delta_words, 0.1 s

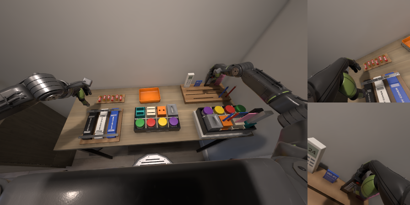R 413 497 560, -2 98 21, -7 -21 98, 26, tips 15 26 124, 24 67 126, 7 67 126, -10 40 66, -22 40 60. L -335 419 309, 0 100 0, 31 0 -95, 57, tips 15 -10 124, 24 -83 126, 7 -83 125, -10 -41 66, -22 -39 60. Base. Head -3 56. Camera 620, 0 83 56, 100 0 0

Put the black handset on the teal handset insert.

R right 0 close 7t500505500i500494500m500494500r500500500l500499499 L right 0t500500500i500500500m500500500l500500500 B500500500 E500500
